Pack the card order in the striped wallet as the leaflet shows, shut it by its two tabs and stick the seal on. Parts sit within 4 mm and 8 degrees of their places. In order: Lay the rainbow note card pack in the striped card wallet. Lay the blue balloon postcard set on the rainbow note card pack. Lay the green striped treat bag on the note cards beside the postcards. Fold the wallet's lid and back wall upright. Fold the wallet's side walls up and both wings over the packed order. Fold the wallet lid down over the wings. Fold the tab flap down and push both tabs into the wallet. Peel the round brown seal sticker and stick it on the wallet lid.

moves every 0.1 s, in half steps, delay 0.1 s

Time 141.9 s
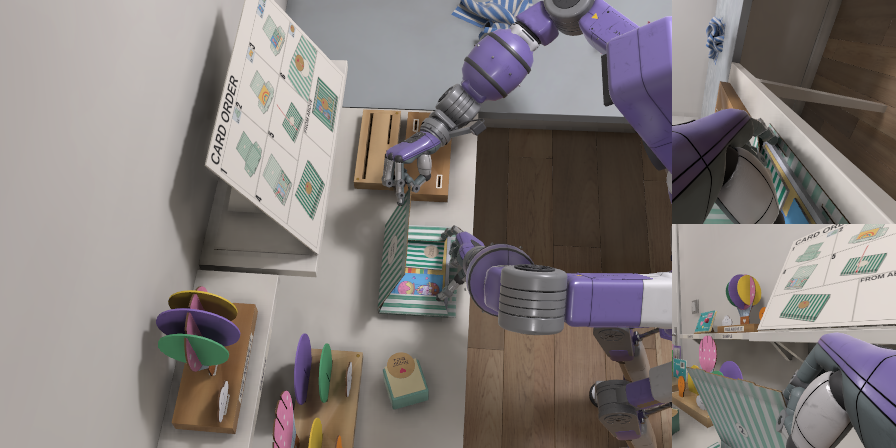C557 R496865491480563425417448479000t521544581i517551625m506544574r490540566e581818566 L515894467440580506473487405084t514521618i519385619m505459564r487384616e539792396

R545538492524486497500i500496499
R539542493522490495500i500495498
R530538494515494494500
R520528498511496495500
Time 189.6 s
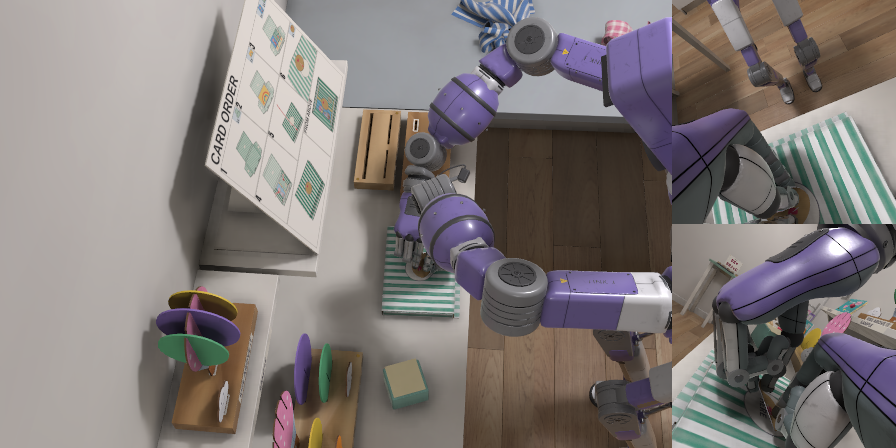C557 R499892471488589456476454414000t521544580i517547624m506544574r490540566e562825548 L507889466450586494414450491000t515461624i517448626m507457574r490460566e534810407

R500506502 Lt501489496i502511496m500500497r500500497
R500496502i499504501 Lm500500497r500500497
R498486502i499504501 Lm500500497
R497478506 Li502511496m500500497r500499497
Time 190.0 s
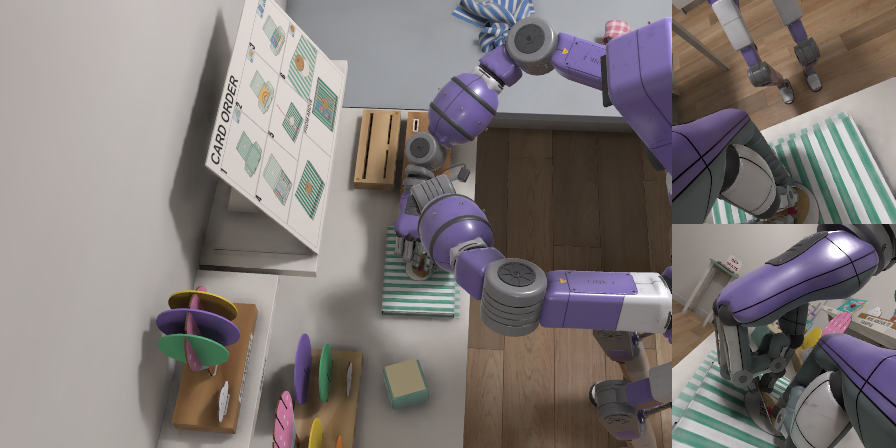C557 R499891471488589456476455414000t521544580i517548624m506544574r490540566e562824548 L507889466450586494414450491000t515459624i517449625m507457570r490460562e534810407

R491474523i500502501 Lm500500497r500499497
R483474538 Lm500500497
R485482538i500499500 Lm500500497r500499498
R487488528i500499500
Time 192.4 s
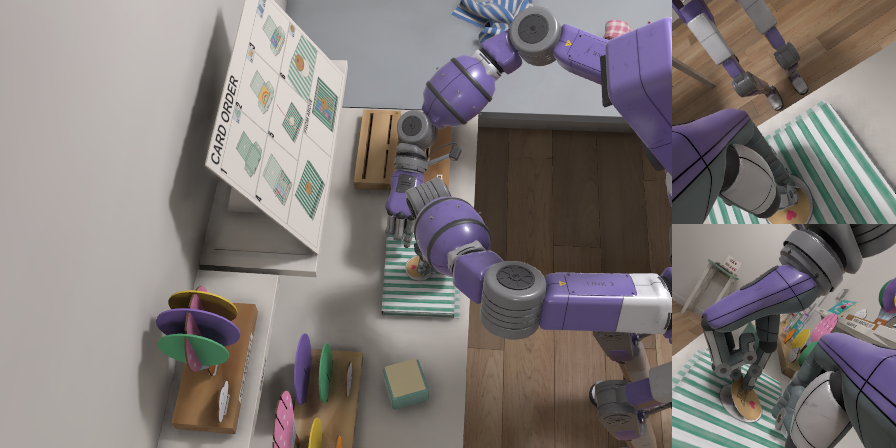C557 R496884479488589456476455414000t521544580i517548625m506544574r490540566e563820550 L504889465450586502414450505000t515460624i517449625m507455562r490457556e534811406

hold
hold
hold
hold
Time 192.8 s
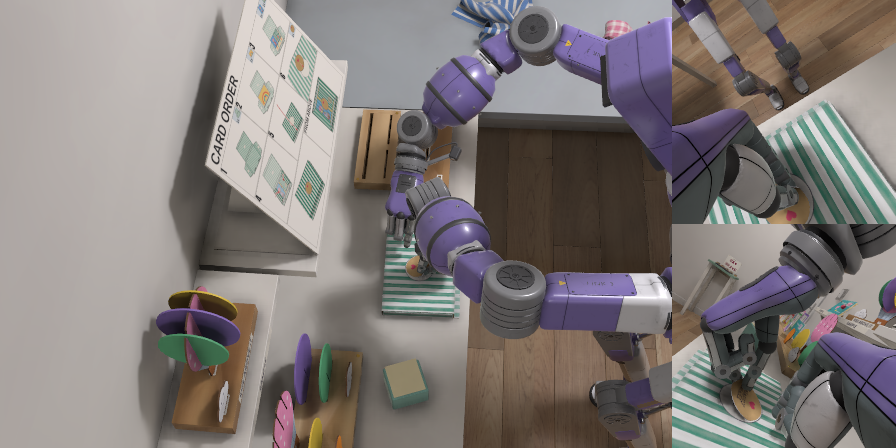C557 R496884479488589456476455414000t521544580i517548625m506544574r490540566e563820550 L504889465450586502414450504000t515460624i517449625m507455562r490457556e534812406

L502498500t502489496
hold
hold
hold
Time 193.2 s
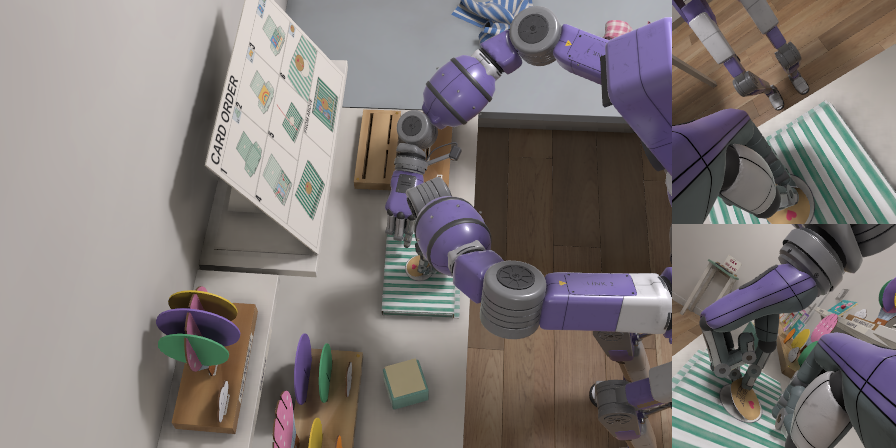C557 R496884479488589456476455414000t521544580i517548625m506544574r490540566e563820550 L505889465450586502414450504000t515459624i517449626m507455562r490457556e534811406

R501504492
R502510482
R503516471
R502518466
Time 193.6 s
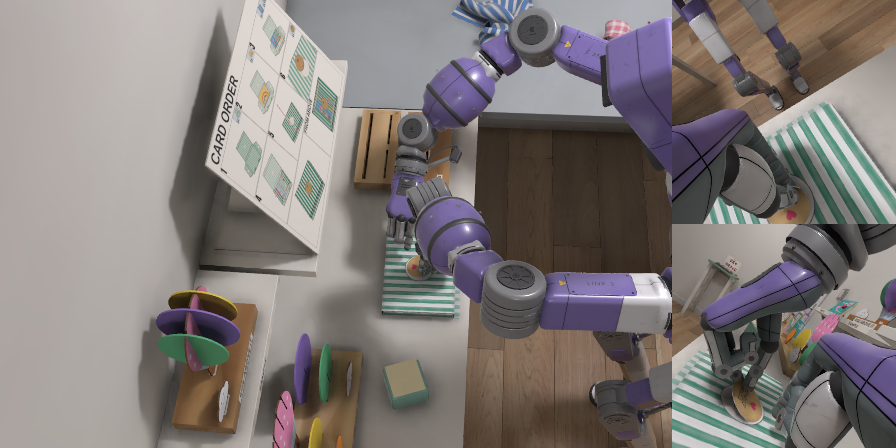C557 R496886477488589456476455414000t521544580i517548625m506544574r490540566e562821549 L505889465450586502414450504000t515459624i517449626m507455562r490457556e534811406

R504518469
R503516477
R502512486
R499512494
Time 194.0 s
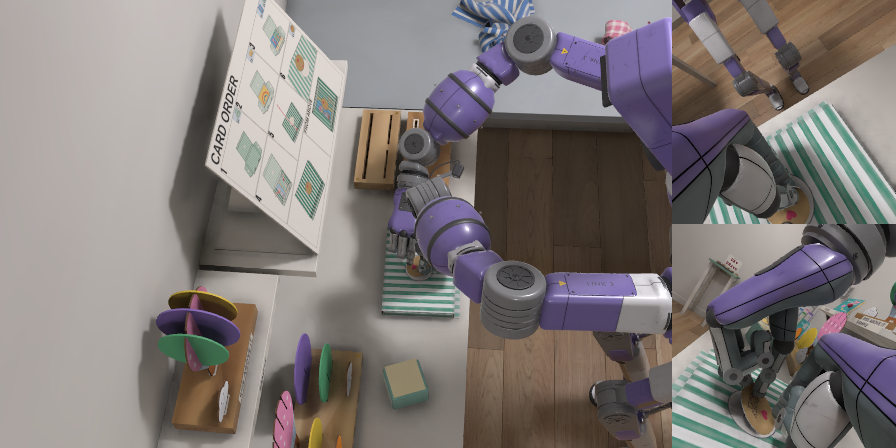C557 R497889471488589456476455414000t521544580i517548625m506544574r490540566e561823547 L505889465450586502414450504000t515459624i517449626m507455562r490457556e534811406

R500510498
R500510498
R500508500i500499500
R500508500
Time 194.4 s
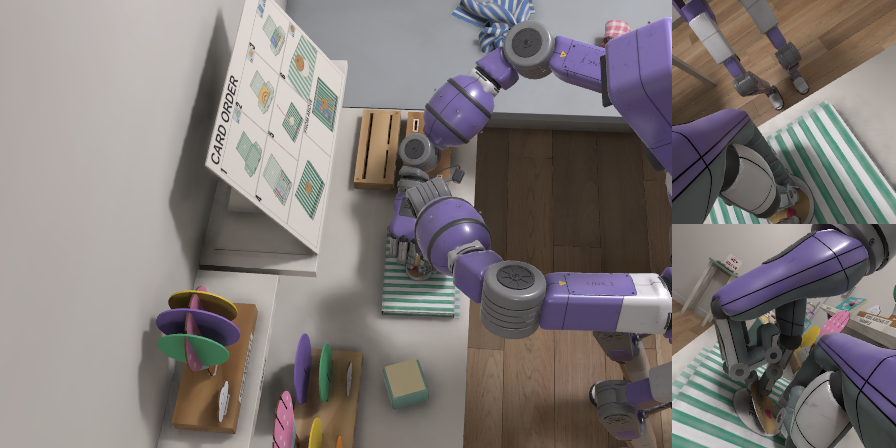C557 R496891470488589456476455414000t521544580i517548625m506544574r490540566e560825546 L505889465450586502414450504000t515459624i517449626m507455562r490457556e534811406

hold
R500508500 Lt503489496
hold
hold
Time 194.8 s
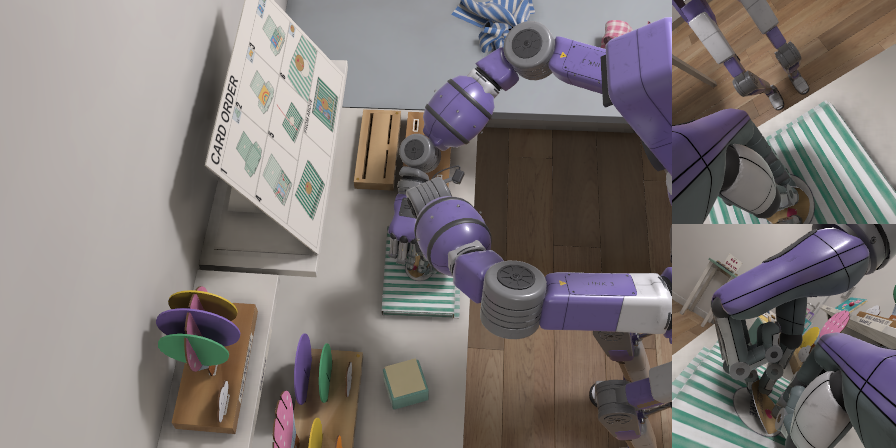C557 R496891470488589456476454414000t521544580i517547624m506544574r490540566e560825546 L505889465450586502414450504000t516459624i517449626m507455562r490457556e534811406

R500502502i500501500
R500494502
R503488506
R505486511
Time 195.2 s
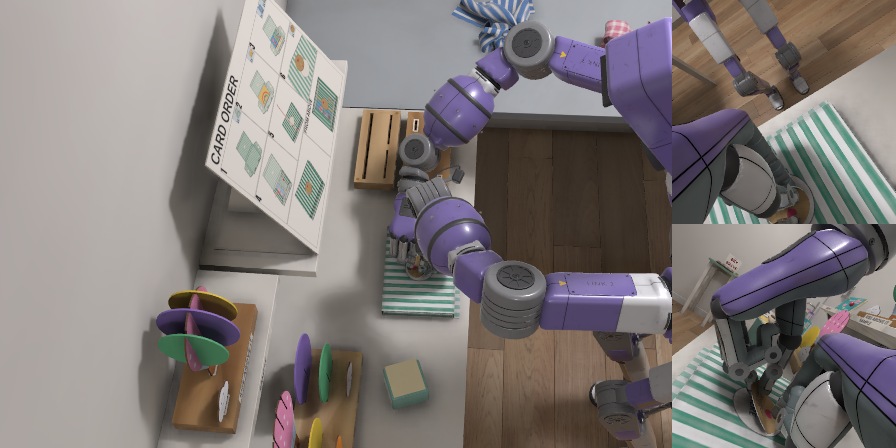C557 R496891470488589456476455414000t521544580i518546624m506544574r490540566e560825546 L505889465450587502414450504000t516459624i517449626m507455562r490457556e534811406

R508492517i500502501
R508498517
R505500509
hold
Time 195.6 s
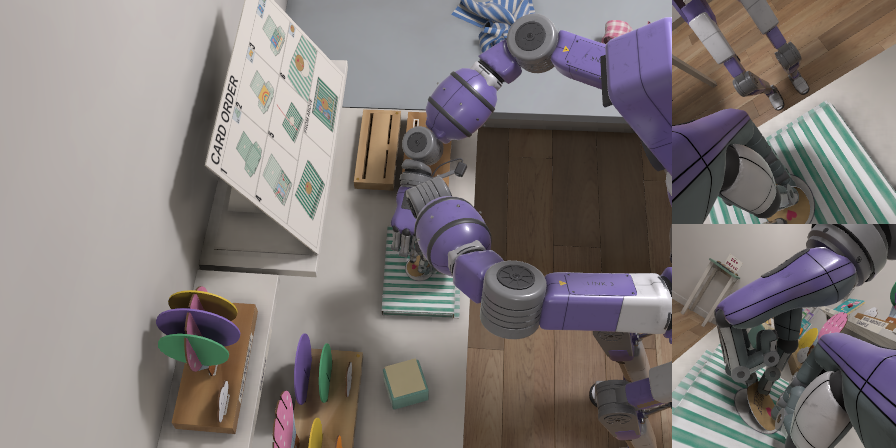C557 R498889473488589456476455414000t521544580i518547624m506544574r490540566e562823548 L505889465450586502414450504000t516459624i517449626m507455562r490457556e534811406

hold
hold
R498500498488500503500
R498502496477500507500
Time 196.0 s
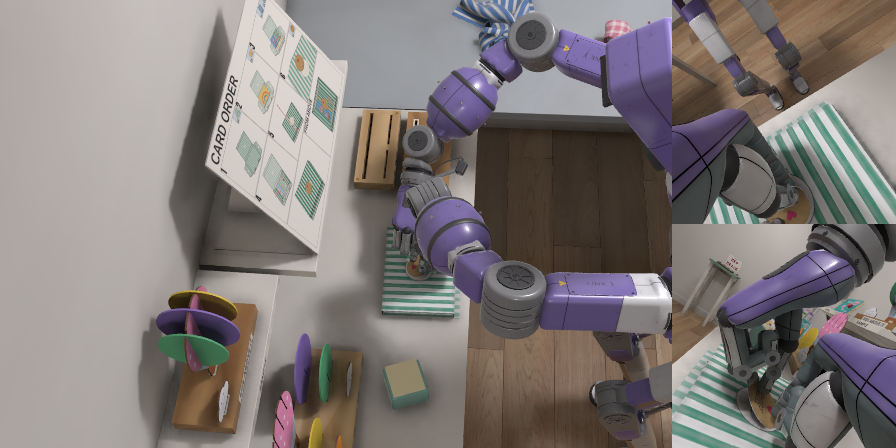C557 R498889473488589456476455414000t521544580i518548625m506544574r490540566e562823549 L505889465450586502414450504000t516459624i517449626m507455562r490457556e534811406

R499508494471500508500
R499508492473500507500
R499510492482502504500 L498500500
R499510494
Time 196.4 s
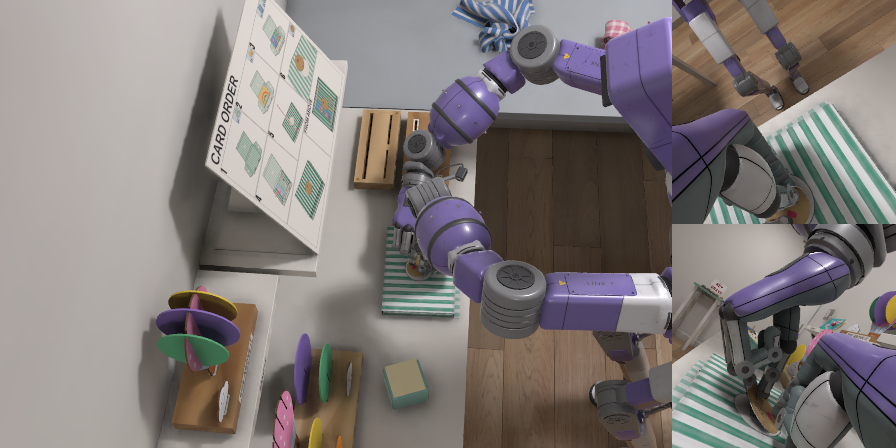C557 R498890472484579441479439424000t521544580i518548625m506544574r490540566e565834550 L505889465450586502414450504000t516459624i517449626m507455562r490457556e534811406

R501508496
R502508500
R500508500
R500508500
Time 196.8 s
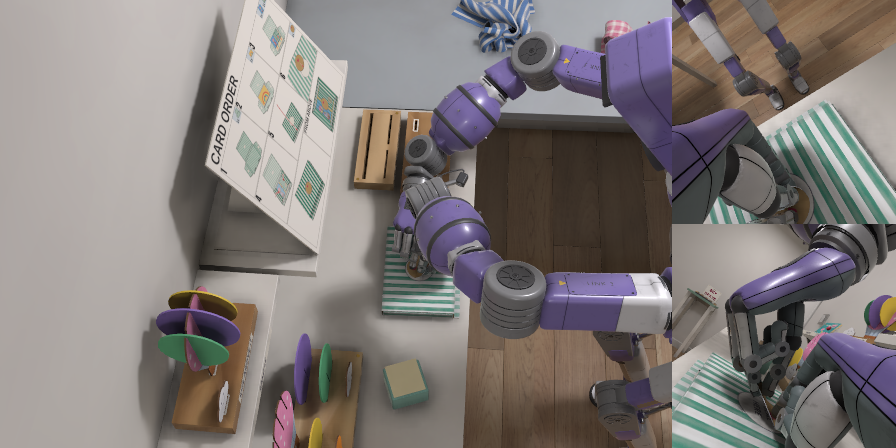C557 R498892471483577438479436426000t521544580i518548625m506544574r490540566e565837549 L504889466450586502414450504000t516459624i517449626m507455562r490457556e534811406

R500508500i499499500
hold
hold
Ri500498499 L496502500
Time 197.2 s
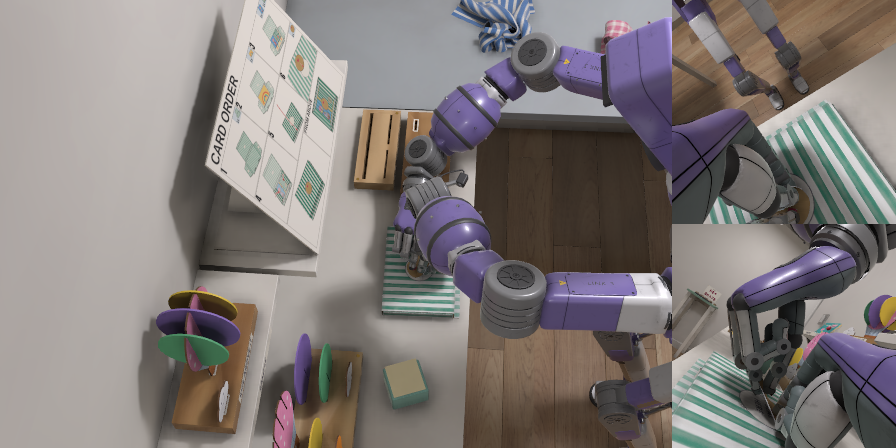C557 R498892471483577438479436426000t521544580i517549625m506544574r490540566e565838549 L504889466450586502414450504000t516459624i517449626m507455562r490457556e534811406

L494502501
Ri500499500
Ri499501500
Ri500499500
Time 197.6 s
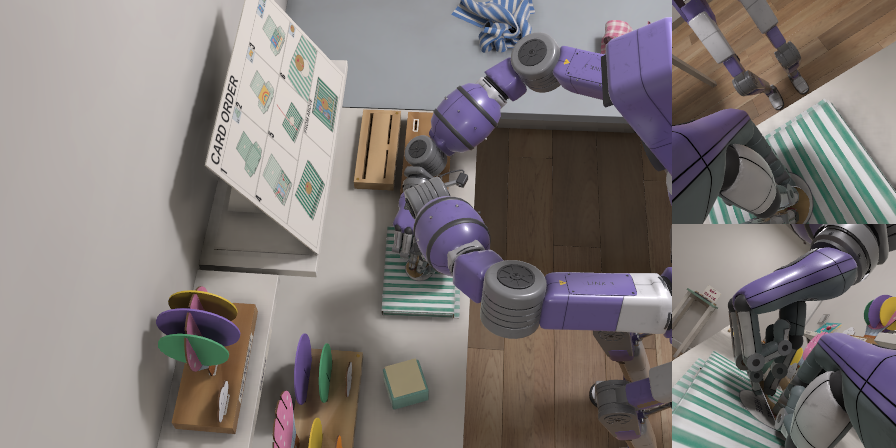C557 R498892471483577438479436426000t521544580i517550625m506544574r490540566e565838549 L504889466450587502414450504000t516459624i517449626m507455562r490457556e534812407

Ri500498499
Ri500499500 L496500500t503492497i501508497
Ri500496499 L494500501t501497499i500503499
Ri500498499 L494498501t500501500i500499500
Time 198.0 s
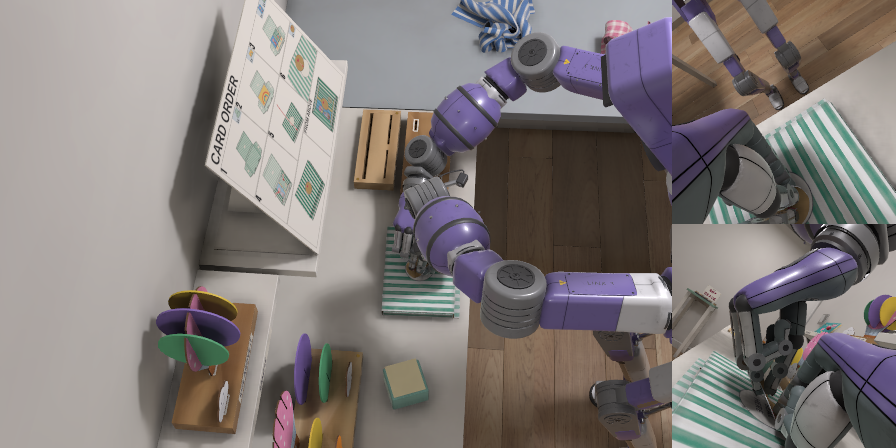C557 R498892471483577438479436426000t521544580i517550625m506544574r490540566e565838549 L504889466450586502414450504000t516459624i517449626m507455562r490457556e534812407

Ri501495498 L494498501t500502500i500499500
L494500501t500502500i500498500
Ri501493498 Lt500503500i500497500
Lt500506500i499492500m500501502r500501501
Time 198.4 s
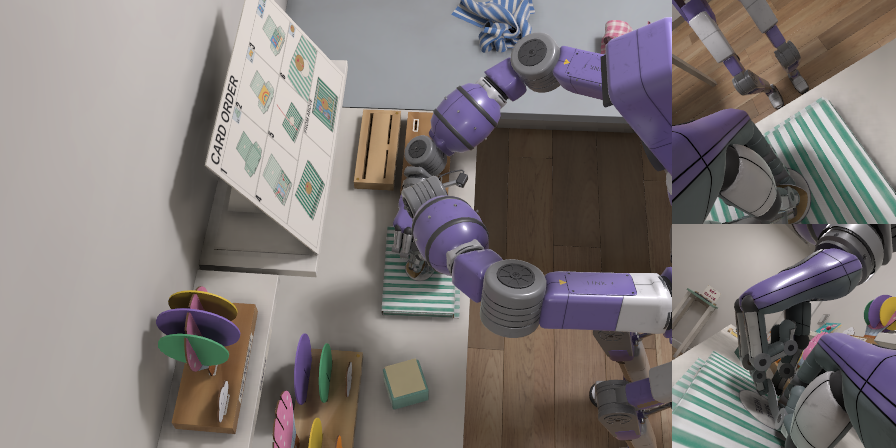C557 R498892471483577438479436426000t521544580i517549625m506544574r490540566e565838549 L503889466450586502414450504000t516462624i517447625m507455562r490457556e534812407

Ri501494498 Lt499507500i498488499m500502506r500501505
Ri501495498 Li498489499m500501507r500502506
Li498492499m500500503r500502506
Lm500502504r500501505
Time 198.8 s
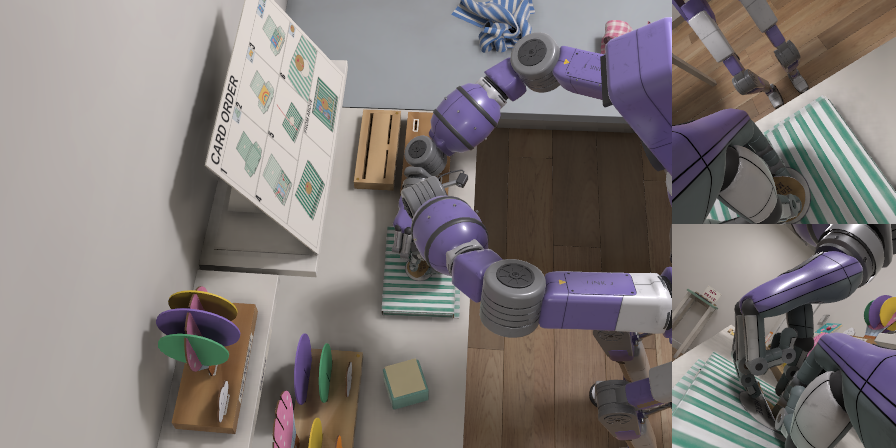C557 R498892471483577438479436426000t521544580i517548624m506544574r490540566e565838549 L502889466450586502414450504007t515468624i516437624m507456569r490460562e534812407

Ri501494498 Li499496501m500501504
hold
Li499497502r500500501
Ri500497498 Lm499499502
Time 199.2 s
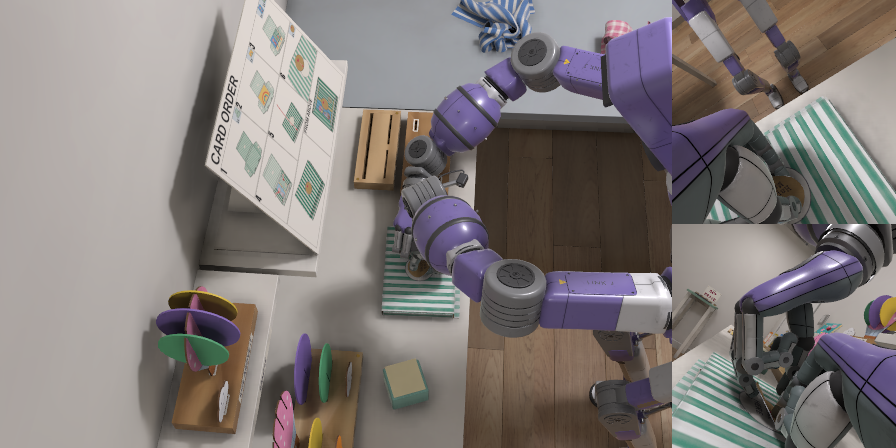C557 R498892471483577438479436426000t521544580i518547624m506544574r490540566e565838549 L503889466450586502414450504007t515469624i515436624m507457572r490460565e534812407

Li499498502
hold
Ri500498499 Li499498501
hold
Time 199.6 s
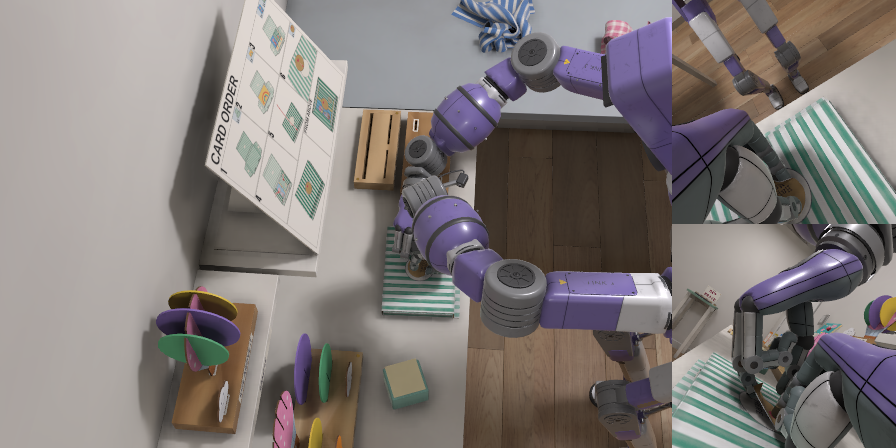C557 R498892471483577438479436426000t521544580i517546624m506544574r490540566e565838549 L503889466450586502414450504007t515469624i515437626m506456574r490460566e534812407

hold
L496502500
R498510502i500499499 L494502501
L494502501i499498500
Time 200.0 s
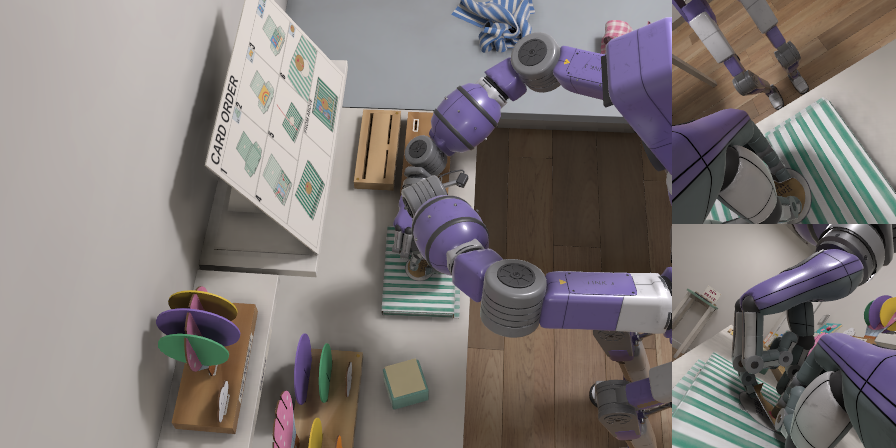C557 R498892471483577438479436426000t521544580i517546624m506544574r490540566e565838549 L503888466450587502414450504007t515469624i515437626m506456574r490460566e534812407

R500506500 L494502503i499499500
R500500500
R499494504 Li499500500
R499488508 L496502500i499501500
